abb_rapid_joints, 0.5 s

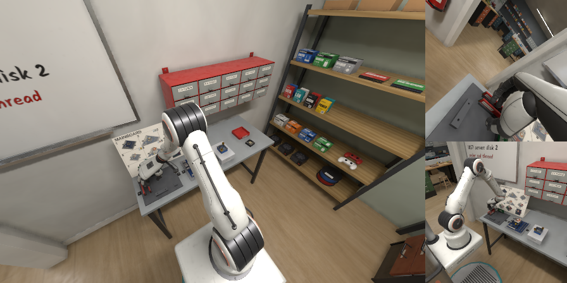R joints -4 39 107 -96 -51 45, 606 191 85, 22 9 -97, -2 100 9, 38, tips 22 35 177, 34 95 178, 9 93 178, -14 57 94, -30 55 85. Torso joints 578. Base. Camera 12 114 880, 61 -38 -70, -52 -85 0
MoveAbsJ [-3.9,38.8,107.3,-95.8,-51.5,44.5], vmax, fine, tool0;
g_MoveTo 38.0;
Set_thumb [21.6,35.0,176.6];
Set_index [33.7,95.4,178.4];
Set_middle [9.0,93.1,178.0];
Set_ring [-14.0,57.2,94.1];
Set_little [-30.0,55.1,84.8];
Set_torso [578.1];
Set_base [0.0,0.0,0.0];

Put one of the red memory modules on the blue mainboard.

MoveAbsJ [-7.1,39.3,107.5,-92.2,-50.3,43.5], vmax, fine, tool0;
g_MoveTo 3.6;
Set_thumb [22.8,61.2,170.7];
Set_index [31.8,75.1,174.5];
Set_middle [8.0,75.0,174.1];
Set_ring [-14.0,57.1,91.1];
Set_little [-30.0,56.1,81.8];
Set_base [0.0,-0.1,0.0];
